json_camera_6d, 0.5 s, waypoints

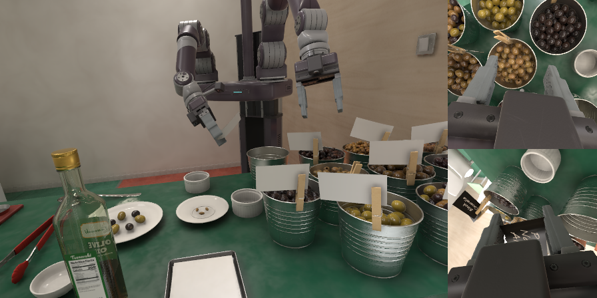R -15 -35 714, 51 79 -35, 18 30 94, 55. L 229 -93 574, 6 99 -16, -90 12 43, 66. Camera 376, -7 -95 -29
{"right": {"position": [-0.015, -0.035, 0.714], "rotation": [-0.843, 0.539, -0.007, 0.182, 0.296, 0.938], "gripper": 0.055}, "left": {"position": [0.229, -0.093, 0.574], "rotation": [-0.439, -0.117, -0.891, -0.897, 0.121, 0.426], "gripper": 0.066}}

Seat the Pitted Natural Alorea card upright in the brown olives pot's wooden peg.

{"right": {"position": [-0.015, -0.035, 0.714], "rotation": [-0.842, 0.539, -0.006, 0.182, 0.295, 0.938], "gripper": 0.054}, "left": {"position": [0.279, -0.033, 0.544], "rotation": [-0.111, -0.112, -0.988, -0.994, 0.012, 0.110], "gripper": 0.059}}
